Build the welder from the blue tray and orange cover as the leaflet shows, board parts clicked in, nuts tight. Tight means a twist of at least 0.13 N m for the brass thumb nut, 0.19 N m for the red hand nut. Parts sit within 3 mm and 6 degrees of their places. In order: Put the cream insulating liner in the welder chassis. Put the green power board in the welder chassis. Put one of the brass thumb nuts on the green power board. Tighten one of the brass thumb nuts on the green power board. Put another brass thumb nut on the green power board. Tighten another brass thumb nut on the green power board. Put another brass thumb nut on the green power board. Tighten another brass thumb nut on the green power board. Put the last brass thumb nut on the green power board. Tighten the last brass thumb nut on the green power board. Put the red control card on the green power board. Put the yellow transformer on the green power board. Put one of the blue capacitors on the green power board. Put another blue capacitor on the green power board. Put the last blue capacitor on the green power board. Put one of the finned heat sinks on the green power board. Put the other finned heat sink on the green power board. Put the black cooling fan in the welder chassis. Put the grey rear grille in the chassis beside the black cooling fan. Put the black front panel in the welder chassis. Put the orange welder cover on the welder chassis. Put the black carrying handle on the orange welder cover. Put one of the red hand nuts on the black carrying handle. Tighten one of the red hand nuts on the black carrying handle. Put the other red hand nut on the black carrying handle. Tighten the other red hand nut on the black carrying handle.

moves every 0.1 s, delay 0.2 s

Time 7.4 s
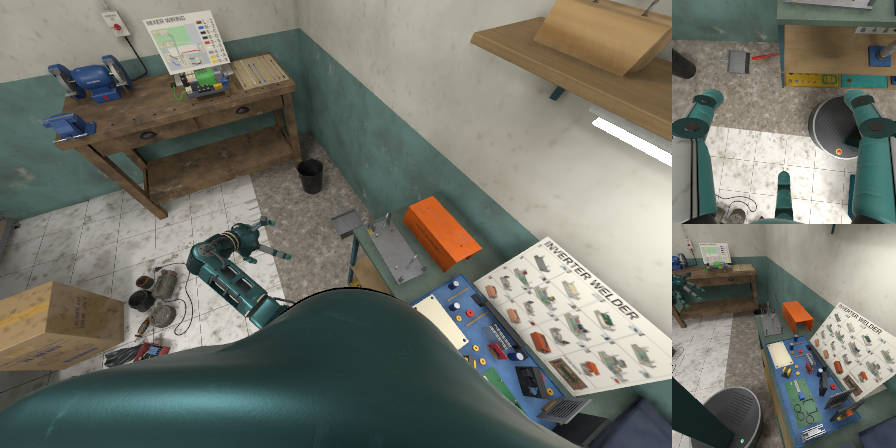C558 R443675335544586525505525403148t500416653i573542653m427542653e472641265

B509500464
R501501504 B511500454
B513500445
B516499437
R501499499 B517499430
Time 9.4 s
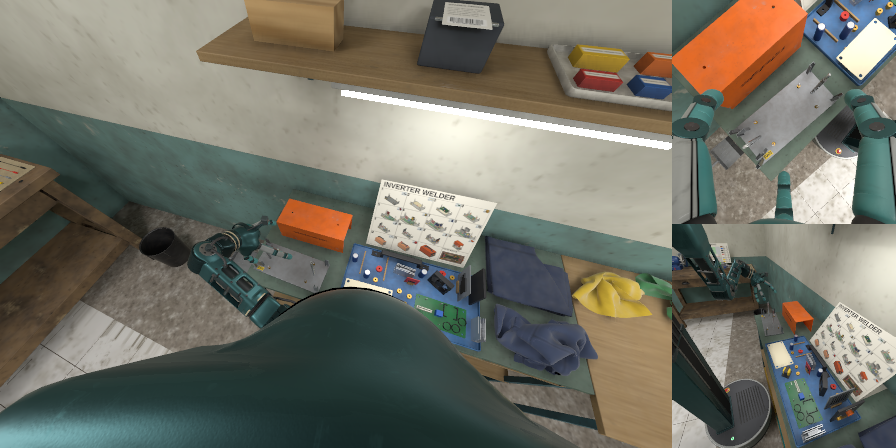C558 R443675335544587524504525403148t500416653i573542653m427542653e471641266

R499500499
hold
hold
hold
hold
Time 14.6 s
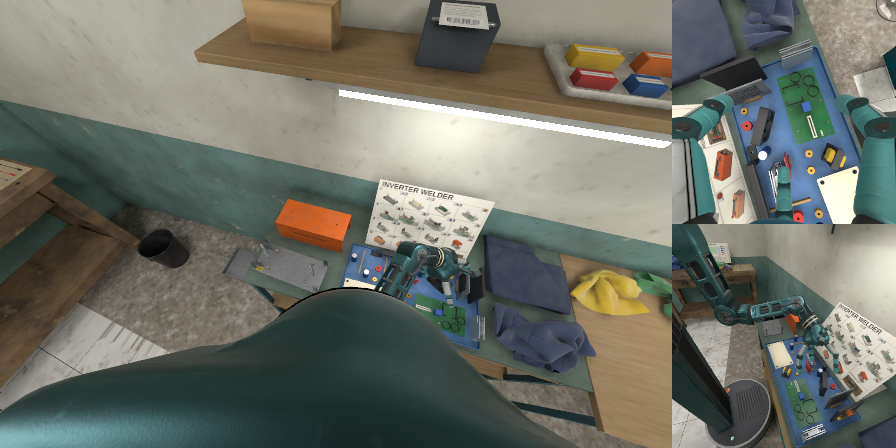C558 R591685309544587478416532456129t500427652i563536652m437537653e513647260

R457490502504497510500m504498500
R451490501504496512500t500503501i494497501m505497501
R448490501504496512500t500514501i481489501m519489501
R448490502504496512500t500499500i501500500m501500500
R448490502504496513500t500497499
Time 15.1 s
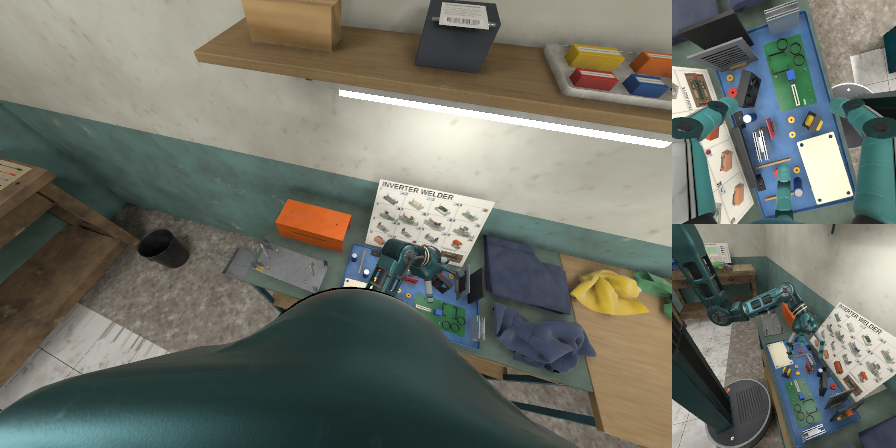C558 R570680310531594486414522453115t500434653i556532653m442533653e508649254

R448490502505497513500
R448489502505497513500
R448489502505496513500t500499500
R450490502505496512500
R453491502504496511500
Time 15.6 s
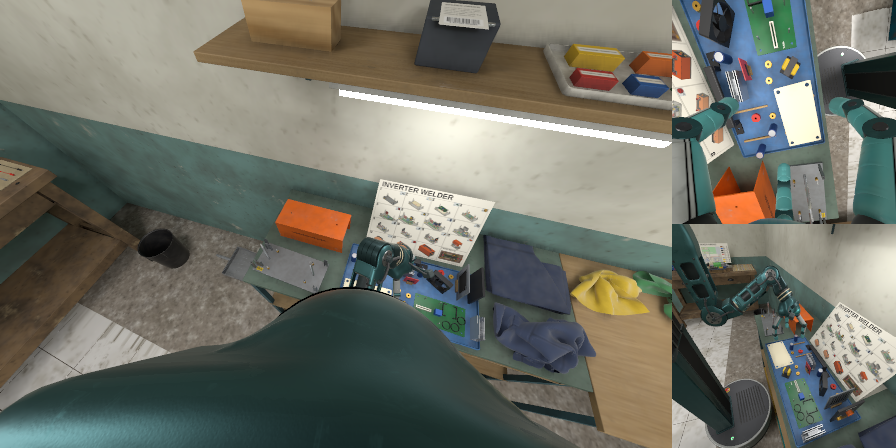C558 R544675310513599495414508449116t500433652i558533652m443533653e503649248

R460492502504497510500
R469494502503498508500
R483497501502499505500
hold
hold
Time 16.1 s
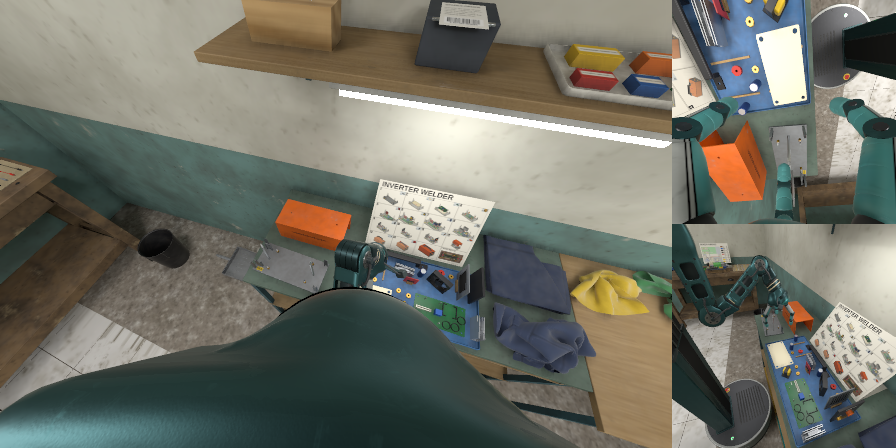C558 R519671311494600503417497444117t500433652i558533652m442533653e502649245

R500500500
hold
R500503500e500503500
R500508500e500508501
R500514500e500514501
R500519500e500519500
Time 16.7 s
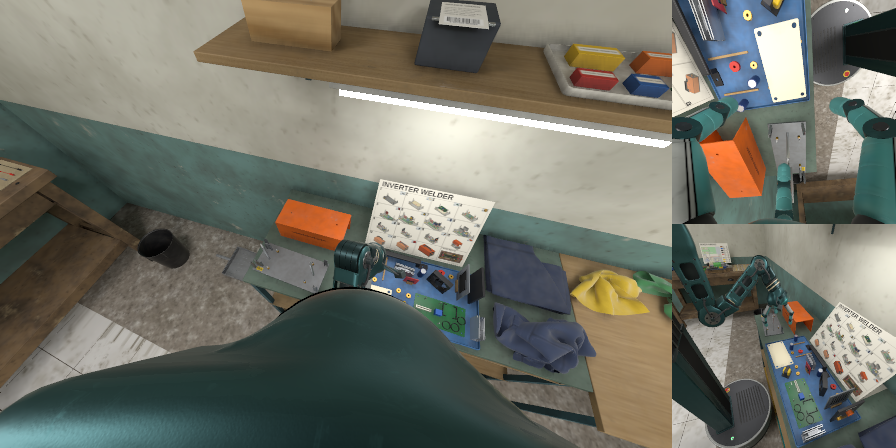C558 R518671311493600504418496443117t500433652i558533652m442533653e502649245

R500523500e500521499
R500526500e500521497
R500525500e500520498
R500522500e500520499
R500518500e500520501
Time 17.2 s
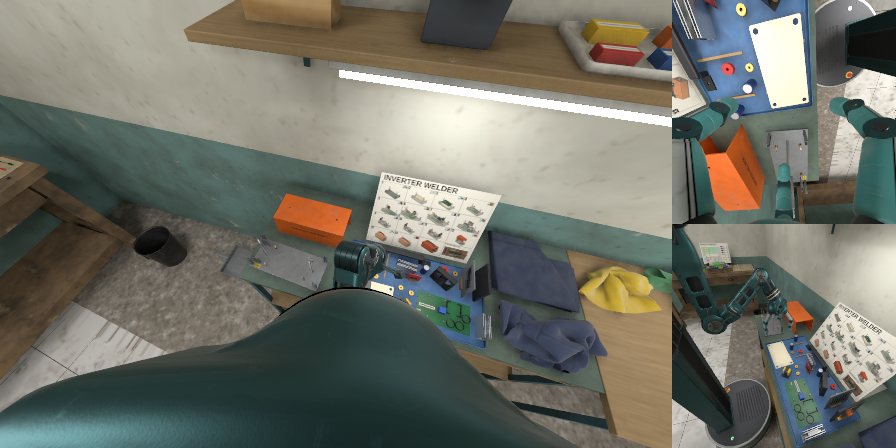C558 R518672311493600504418496444117t500433652i558533652m442533653e502649244

R500519500e500520501
R500520500e500520501
R500521500e500520500
R500520500e500520500
R500520500e500520500
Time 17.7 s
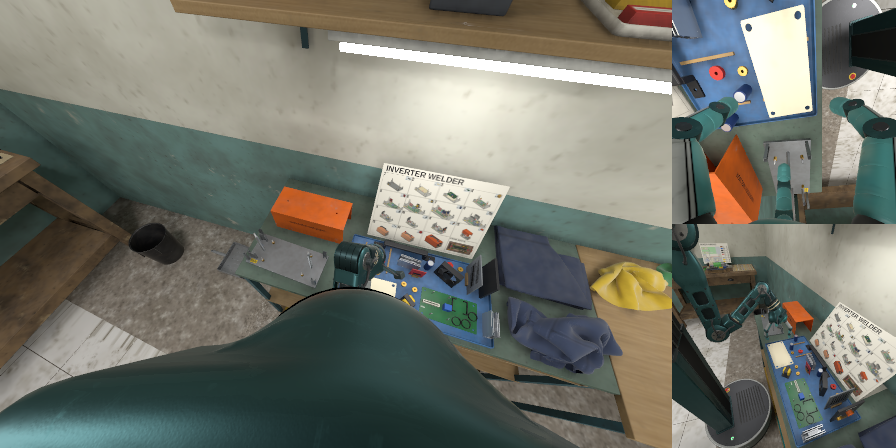C558 R518672311493600504418496444117t500433652i558533652m442533653e502649244

R500520500e500520501
R500519500e500520501
R500519500e500520501
R500519500e500520501
R500520500e500520500
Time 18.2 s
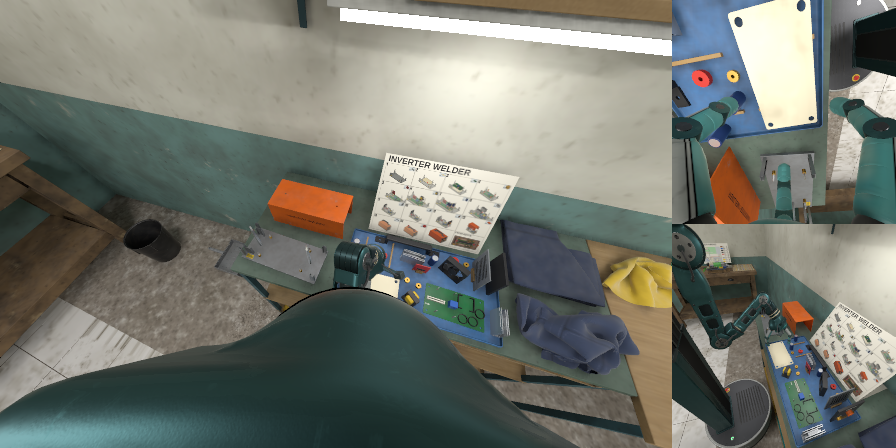C558 R518673311493600504418496444117t500433652i558533652m442533653e502651244

R500519500e500520501
R500515500e500520504
R500508500e501515505
R500503500
hold
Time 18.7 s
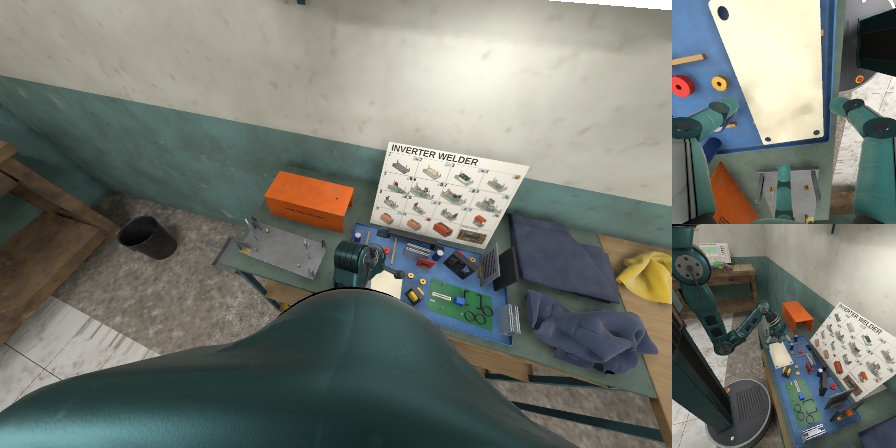C558 R518671311493600504418496443117t500433652i558533652m442533653e502649244

hold
hold
hold
hold
hold
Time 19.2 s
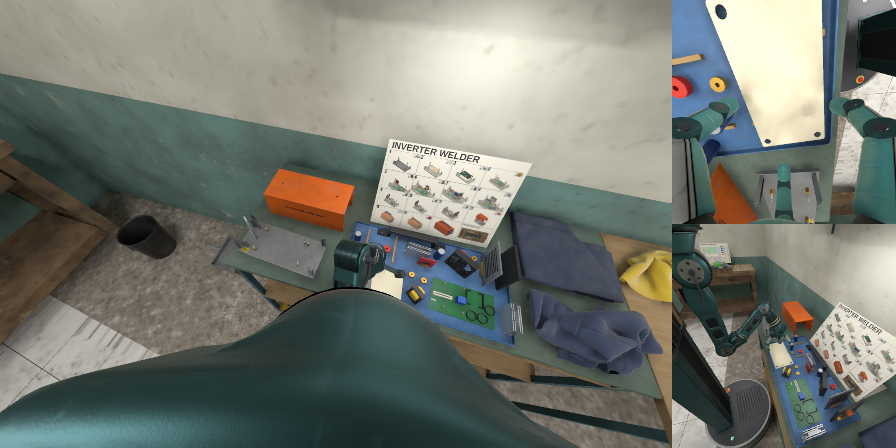C558 R518671311493600504418496444117t500433652i558533652m442533653e502649245

hold
R501506500
R502512501500500501500
R501513501
R500510500
hold
R500502500
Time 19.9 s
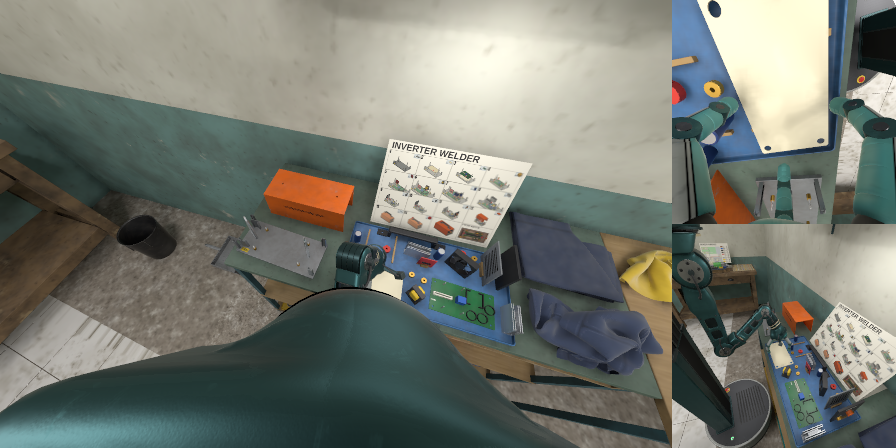C558 R519674312492600504418496444117t500433652i558533652m442533653e502649243

hold
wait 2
Rt500506500i496498500m503498500
Rt500512500i491495500m508495500
Rt500512500i489494500m510494500
Ri489494500m510494500
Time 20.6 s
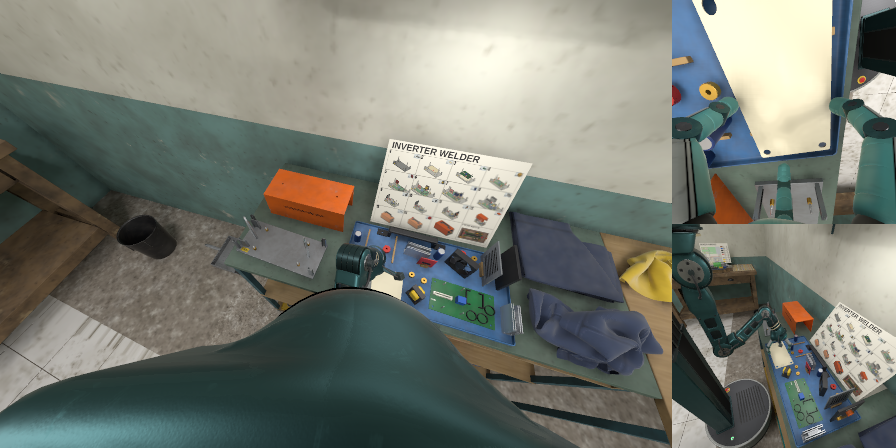C558 R519676312492600504418496444116t500434652i557533652m443533653e502649242

Rt500495500i499499500m504497500
Rt500499500i494496501
Rt500502501i491495501m503498500
hold
R500501501500500500500t500503500
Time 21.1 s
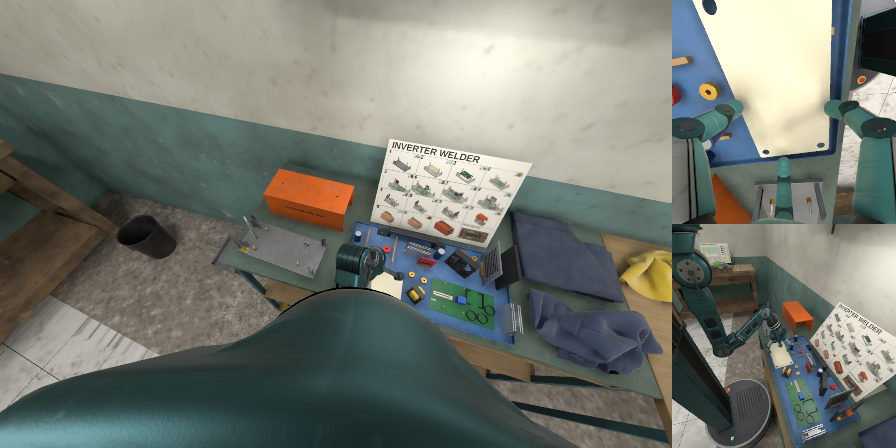C558 R519676312492600504418496444100t500438653i552530652m453527653e502649242

hold
hold
hold
R500500500
hold
hold
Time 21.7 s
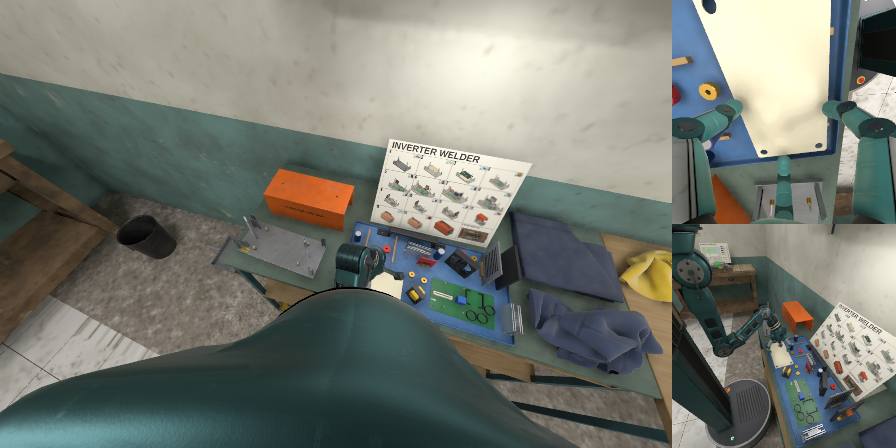C558 R519676312492600503418496444097t500438653i551529653m456525653e502649243

R500499501
hold
R500498500
R500498500
R500498500
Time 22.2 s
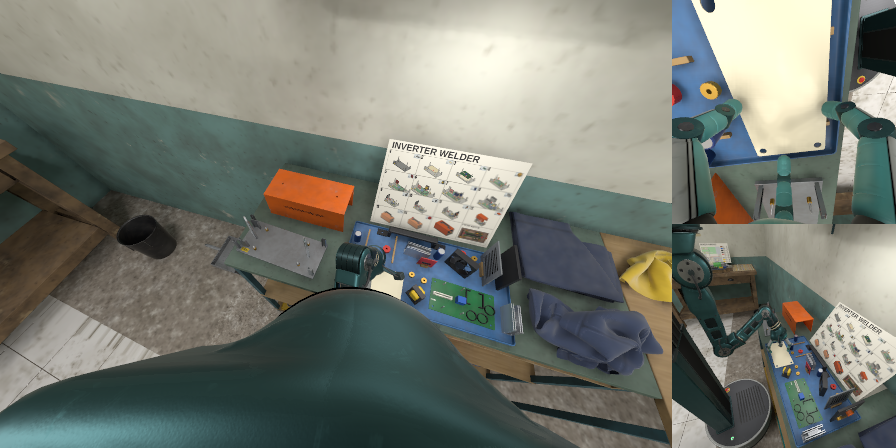C558 R519675312492600503418496444097t500437652i550529653m456525653e502649243

R500496500
R500494500
R500492500
R500489500
R500487500
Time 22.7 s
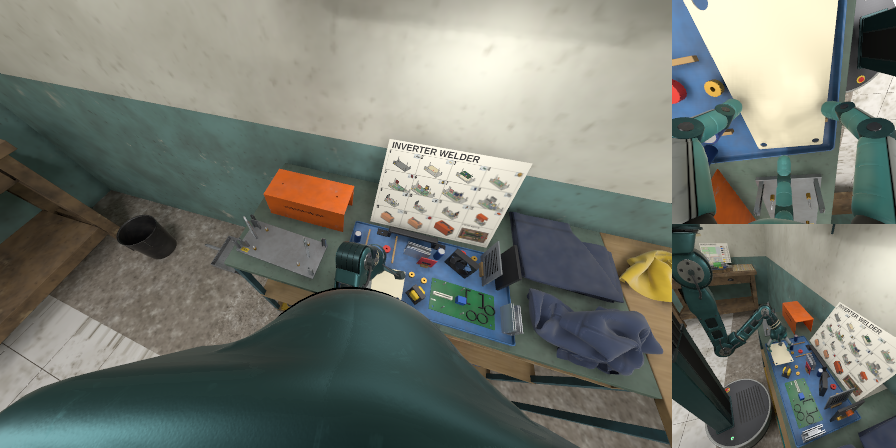C558 R519674312492600504418496444097t500437652i550529653m456525653e502649243

R500486500
R500486500
R500488500
R500491500
R500494500
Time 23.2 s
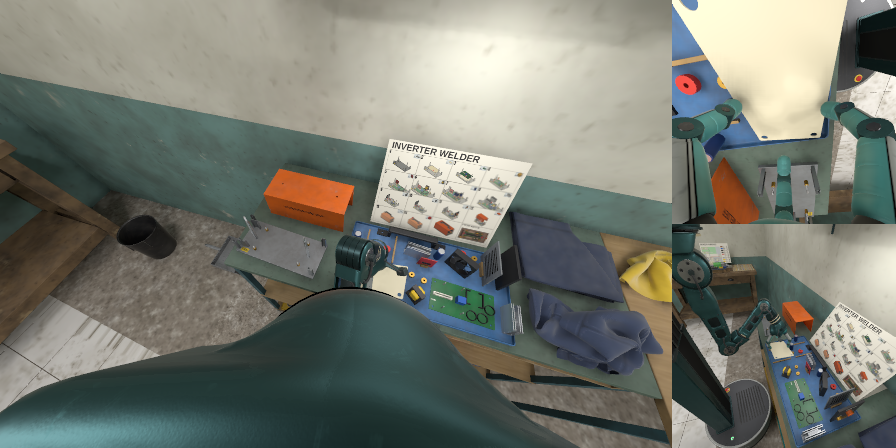C558 R519667312492600504418496444097t500437652i549528653m456525653e503649248

hold
hold
hold
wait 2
R500498500
R500493500e500493500
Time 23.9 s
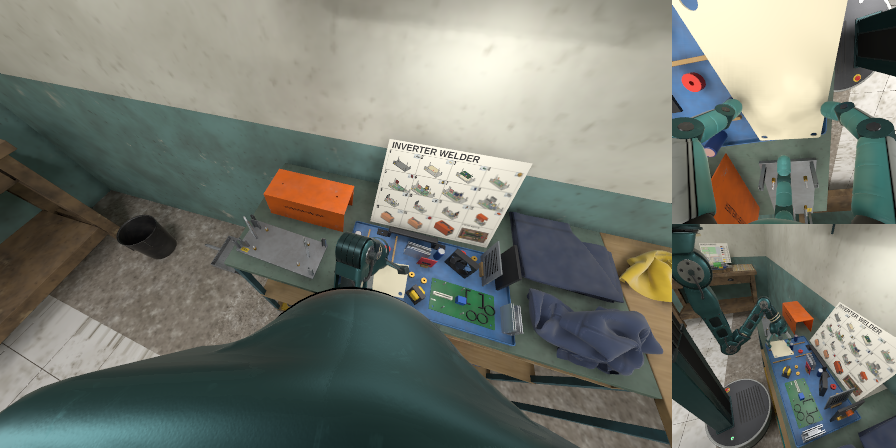C558 R519664312492600504418496444097t500437652i549528653m456525653e503649250

R500486500e500484499
R500479500e500479500
R500475500e501479504
R500475500e501480505
R500478500e500480502
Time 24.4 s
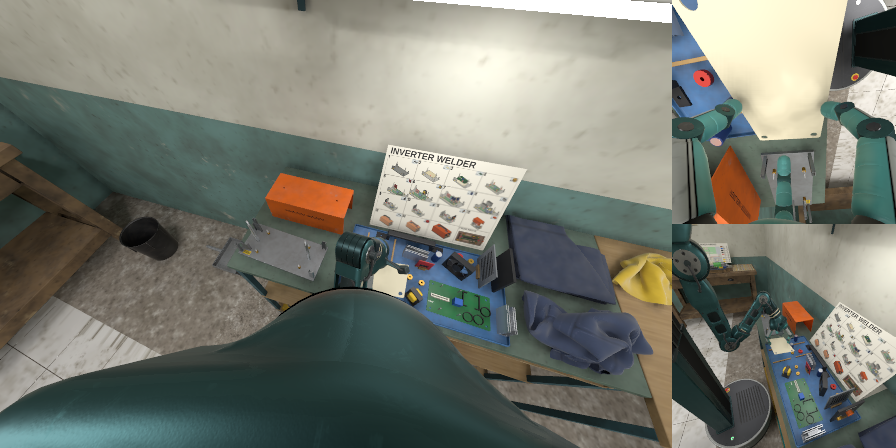C558 R519663311492600504418496444097t500437652i549528653m456525653e503650251

R500480500e500480500
R500481500e500480499
R500480500e500480500
R500480500e500480500
R500481500e500480499
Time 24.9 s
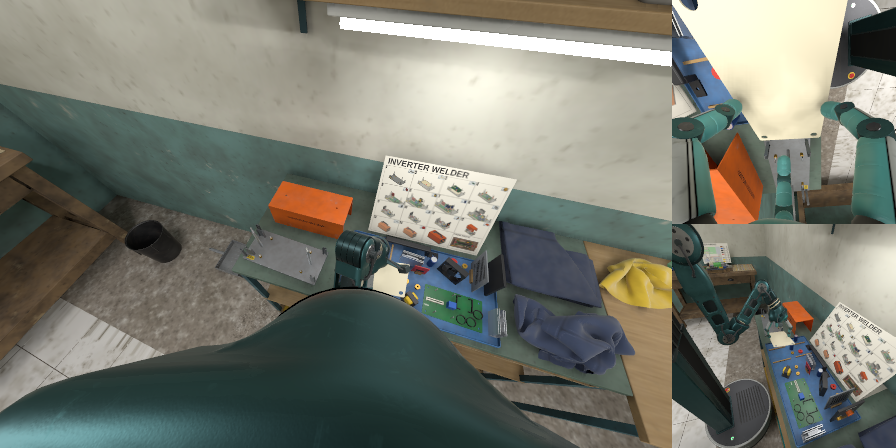C558 R519662312492600504418496444097t500437652i549528653m456525653e503650252

R500481500e500480499
R500483500e500480498
R500488500e499482495
hold
hold
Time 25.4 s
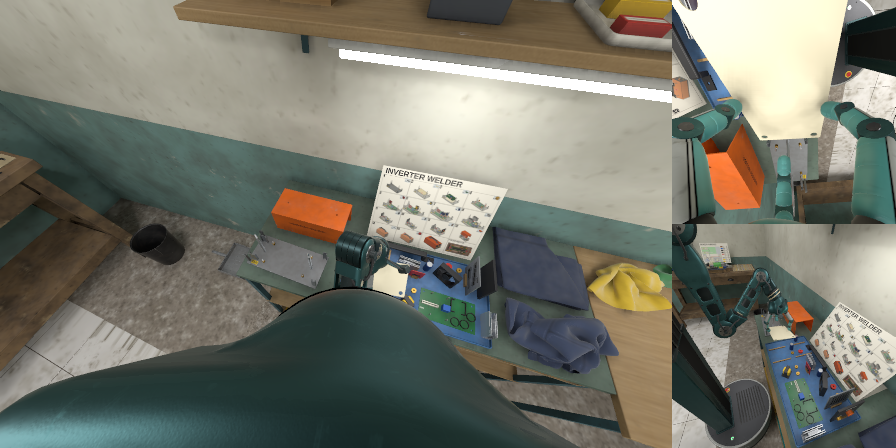C558 R519663312492600503418496443097t500437652i549528653m456525653e503650251

hold
hold
hold
R491492503501500500500
R481485507503500501500
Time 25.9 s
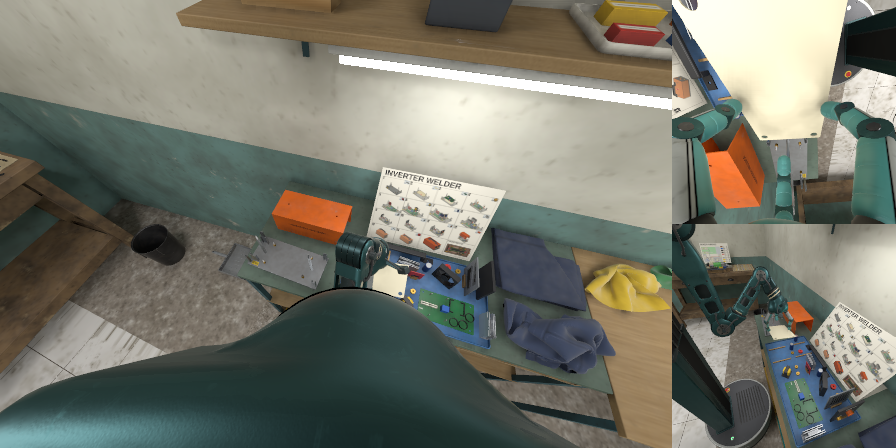C558 R519664312492600503418496444097t500437652i549528653m456525653e503649250

R468489513505500503500
R457497517506501505500
R452500519507501506500
R452500519507500506500
R453500519505500506500
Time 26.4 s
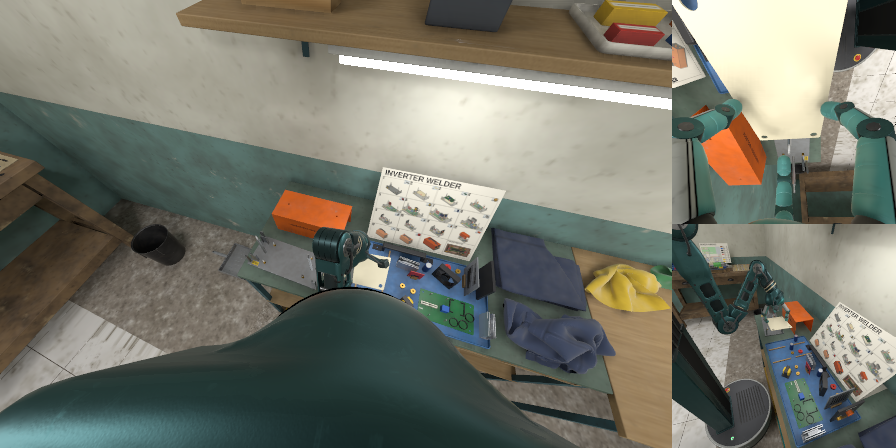C558 R503660318488599512417496444097t500437652i549528653m456525653e501649254

R453500519503500506500
R453500520503500507500
R453500520502501507500
R453500519501501506500
R452500519501500505500
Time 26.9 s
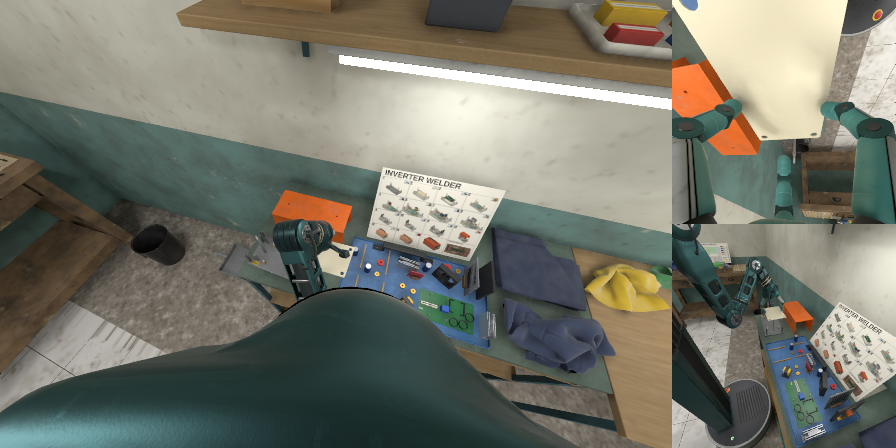C558 R476660328477595519418492444097t500437652i549528653m456525653e495648261

R453500519500500504500
R455500519499500504500
R461503516498501503500
R469507513498501501500
R482512507
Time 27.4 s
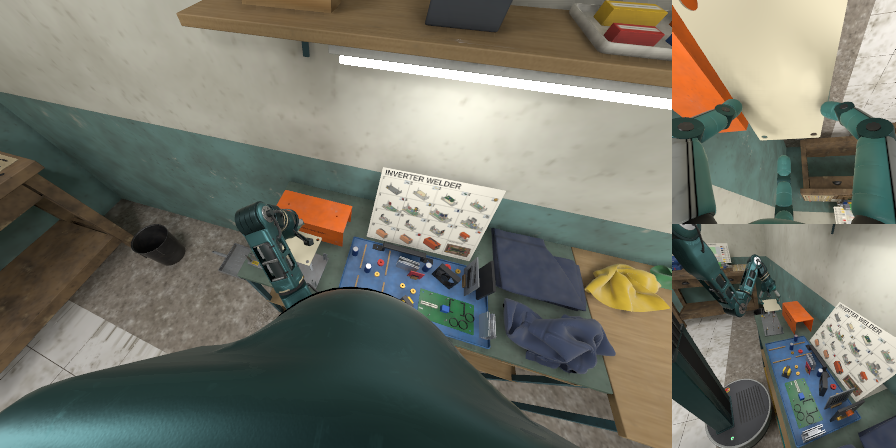C558 R450661338470594519418485445097t500437652i549528653m456525653e484643272

R495514502
R500509499500499501500
hold
R501500500
hold
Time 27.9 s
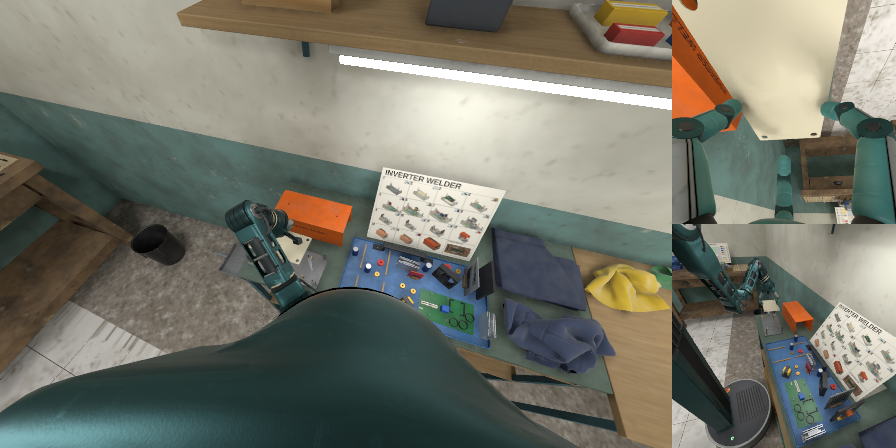C558 R443666341469594517418483445097t500437652i549528653m456525653e480641274

hold
hold
hold
hold
R499505499501500499500
R498511499502500499500
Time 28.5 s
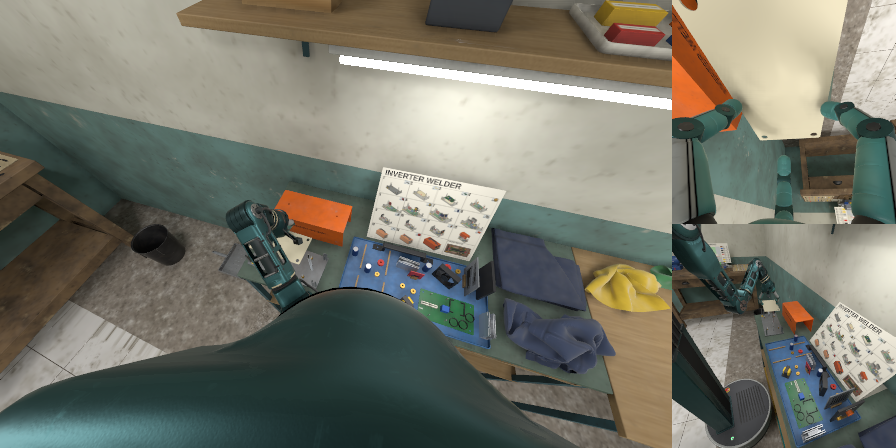C558 R443666341469594517418483445097t500437652i549528653m456525653e481641274

R499514499
R500514500501501500500
R500514500
R500514500
R500514500
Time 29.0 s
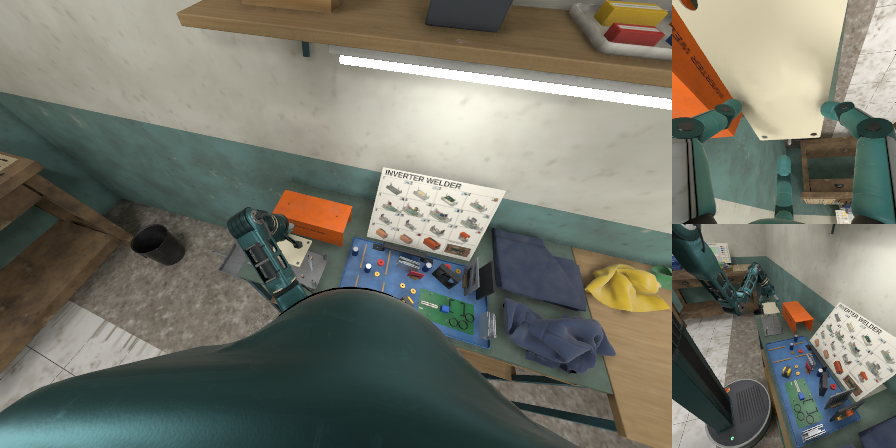C558 R443671341470594519418485445097t500437652i549528653m456525653e482642272

R500514500
R501515499
R501515499
R500514500
R500514500
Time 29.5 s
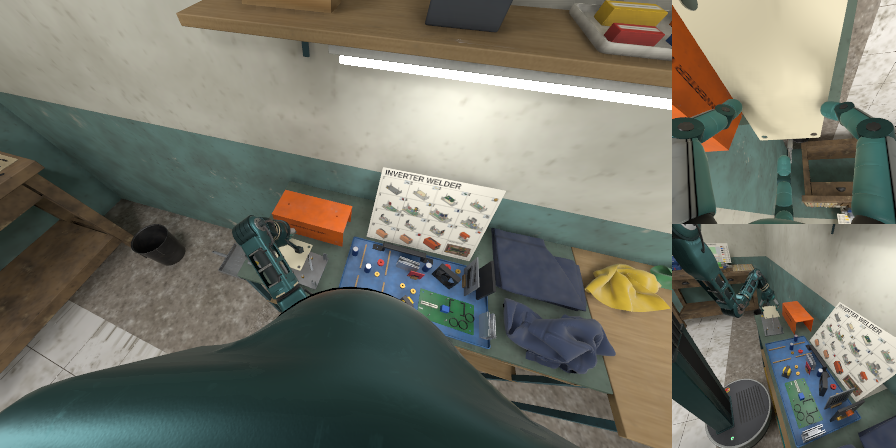C558 R443679341470593520417485446097t500437652i549528653m456525653e483643269

R500514500
R500514500
R501514500
R501515500
R500514500
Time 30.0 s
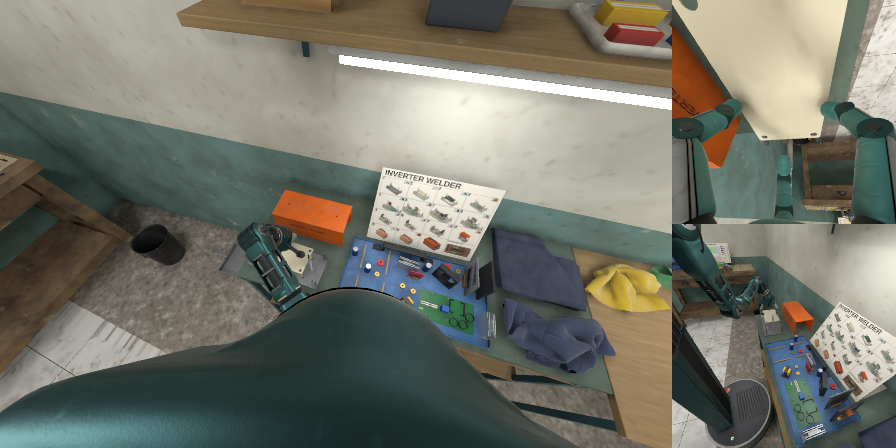C558 R443687341470593520417485446097t500437652i549528653m456525653e484644268

R500512499
R500507499
hold
hold
hold
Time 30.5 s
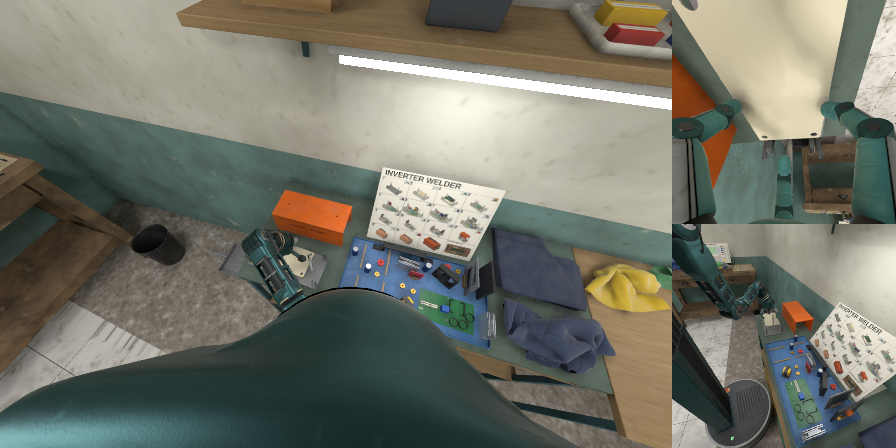C558 R443695340471594520417485446097t500437652i549528653m456525653e485645267

hold
R499500501500499500500
R499501502
R499502502
R500503501
R500504500
R500504499
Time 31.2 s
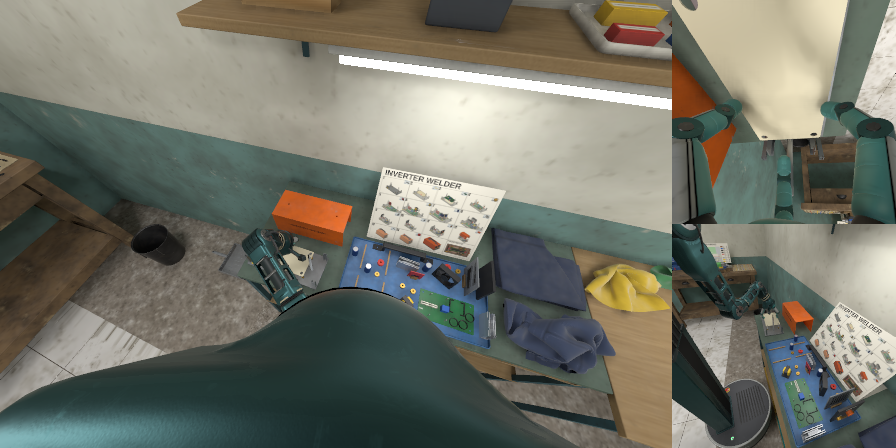C558 R443695341470593520418485445097t500437652i549528653m456525653e485644267

R500504499
R500504500
R501504500
R501504500
R500504500
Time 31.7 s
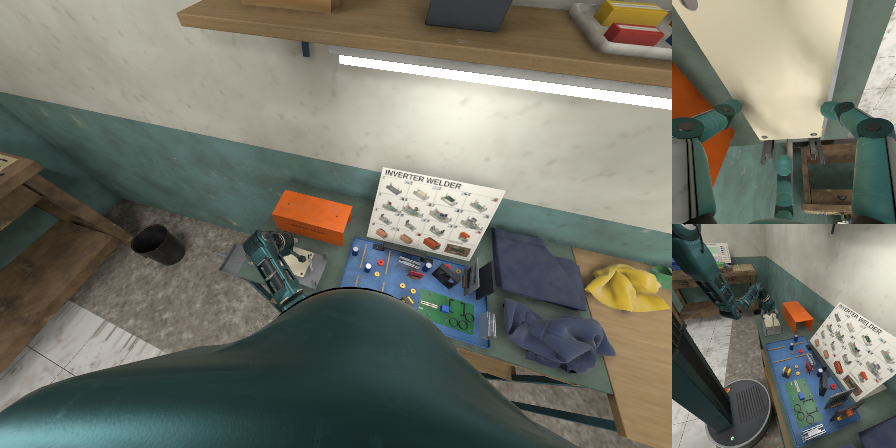C558 R443698341470593520418485445097t500437652i549528653m456525653e485644267

R500504500
hold
hold
hold
hold
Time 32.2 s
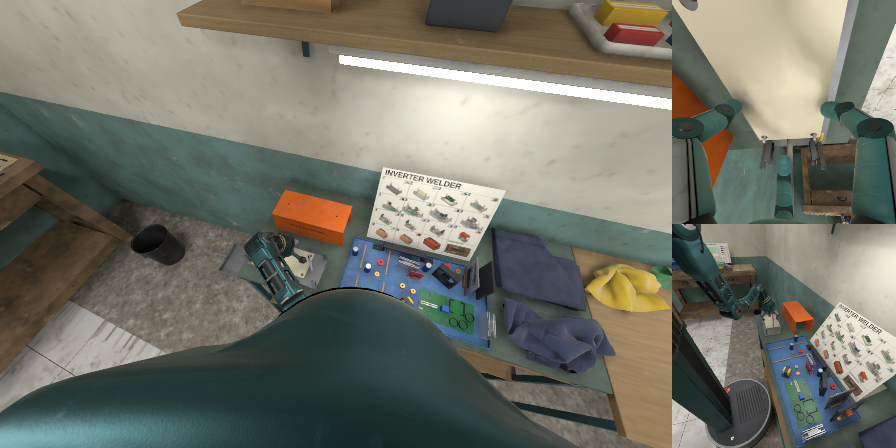C558 R443700341470593520418485445097t500437652i549528653m456525653e485645267

hold
R500500500500500501500
R500502500500500503500
R501503500500500503500
R501503500500500502500
R500503500
R500503500
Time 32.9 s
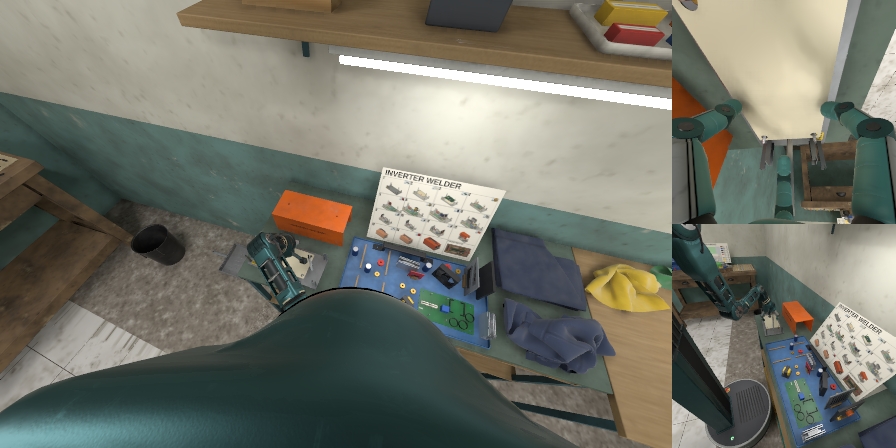C558 R443700341468593519418483445097t500437652i549528653m456525653e486645266

R500503500
R500503500
R500504500
R500500500
hold
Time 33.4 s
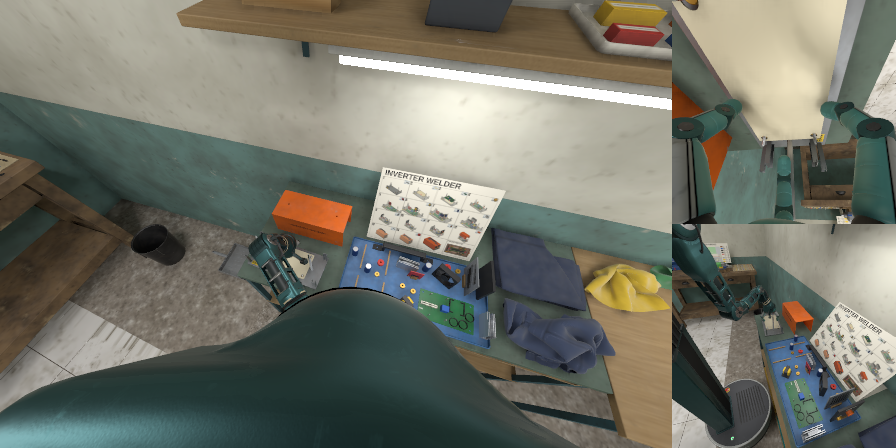C558 R443702341467592520418482445097t500437652i549528653m456525653e486645267

R500500501
hold
hold
hold
hold
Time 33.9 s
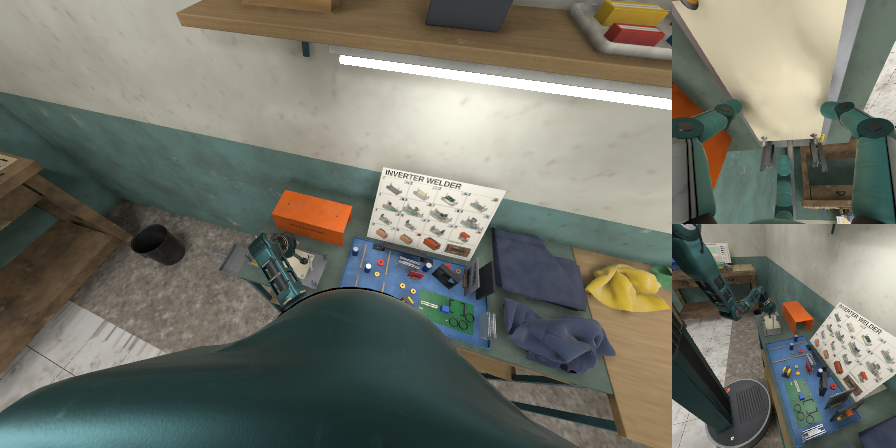C558 R443702341467592519418482445097t500437652i549528653m456525653e486645266

R500501499
R501501499
hold
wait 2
R500500501
R499500501
